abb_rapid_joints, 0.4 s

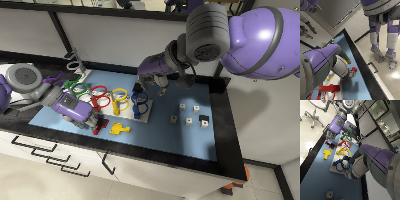R joints 88 56 -71 134 65 -71 27, 394 -98 199, 12 -10 -99, 66 75 1, 17, tips 15 24 124, 15 70 126, 6 44 74, -10 40 66. L joints 87 52 -90 98 116 -66 -79, 395 137 71, 4 -2 -100, 41 91 -1, 16, tips 15 -25 124, 15 -68 125, 6 -43 75, -10 -40 66. Torso joints 519. Base. Head -14 49. Camera 104 -19 497, 64 -15 -75, -23 -97 0
T_ROB_R: MoveAbsJ [88.3,55.6,-70.7,133.7,64.6,-71.5,26.9], vmax, fine, tool0;
T_ROB_R: g_MoveTo 17.4;
T_ROB_R: Set_thumb [15.0,24.3,124.3];
T_ROB_R: Set_index [15.2,69.6,125.5];
T_ROB_R: Set_middle [6.3,43.8,74.3];
T_ROB_R: Set_ring [-9.7,40.2,66.1];
T_ROB_L: MoveAbsJ [87.2,51.8,-89.6,98.1,115.6,-66.2,-78.9], vmax, fine, tool0;
T_ROB_L: g_MoveTo 15.5;
T_ROB_L: Set_thumb [14.9,-25.3,124.4];
T_ROB_L: Set_index [15.2,-68.2,125.1];
T_ROB_L: Set_middle [6.4,-43.4,74.7];
T_ROB_L: Set_ring [-10.0,-40.2,65.8];
Set_torso [519.2];
Set_base [0.0,0.0,0.0];
Set_head [-13.5,48.8];

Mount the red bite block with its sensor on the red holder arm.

T_ROB_R: MoveAbsJ [86.1,79.6,-63.8,133.9,82.1,-64.2,12.5], vmax, fine, tool0;
T_ROB_R: Set_thumb [15.2,24.4,124.3];
T_ROB_R: Set_index [15.1,69.4,125.5];
T_ROB_R: Set_middle [6.2,43.7,74.7];
T_ROB_R: Set_ring [-9.8,39.5,66.1];
T_ROB_L: MoveAbsJ [85.7,48.4,-89.8,95.3,114.9,-67.1,-82.6], vmax, fine, tool0;
T_ROB_L: Set_thumb [14.7,-25.1,124.4];
T_ROB_L: Set_index [15.0,-68.1,125.1];
T_ROB_L: Set_middle [6.3,-44.2,74.4];
T_ROB_L: Set_ring [-10.0,-40.3,66.1];
Set_base [0.1,0.0,0.0];
